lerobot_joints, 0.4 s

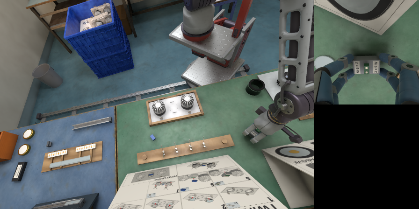R joints -58 46 96 0 38 73, 591 505 30, 0 -1 -100, 97 -24 0, 51, tips 18 -34 146, 18 34 146, -18 34 147, -18 -34 146. Torso joints 412. Base. Camera 926 407 655, -25 -43 -87, -66 73 -17
{"j1.pos": -58.5, "j2.pos": 46.3, "j3.pos": 96.3, "j4.pos": -0.3, "j5.pos": 37.9, "j6.pos": 72.6, "grip.pos": 41, "thumb_x.pos": 18.3, "thumb_y.pos": -33.8, "thumb_z.pos": 146.3, "index_x.pos": 18.4, "index_y.pos": 33.6, "index_z.pos": 146.5, "middle_x.pos": -18.4, "middle_y.pos": 33.7, "middle_z.pos": 146.5, "ring_x.pos": -18.4, "ring_y.pos": -33.9, "ring_z.pos": 146.2, "t1.pos": 411.5, "forward.pos": 0.0, "left.pos": 0.0, "turn_left.pos": 0.0}

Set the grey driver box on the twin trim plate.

{"j1.pos": -57.5, "j2.pos": 39.8, "j3.pos": 97.7, "j4.pos": -0.3, "j5.pos": 42.8, "j6.pos": 69.4, "grip.pos": 29, "thumb_x.pos": 18.3, "thumb_y.pos": -28.4, "thumb_z.pos": 145.2, "index_x.pos": 18.4, "index_y.pos": 25.6, "index_z.pos": 145.1, "middle_x.pos": -18.4, "middle_y.pos": 25.1, "middle_z.pos": 145.1, "ring_x.pos": -18.4, "ring_y.pos": -25.5, "ring_z.pos": 144.8, "t1.pos": 411.6, "forward.pos": -0.1, "left.pos": 0.1, "turn_left.pos": 0.0}
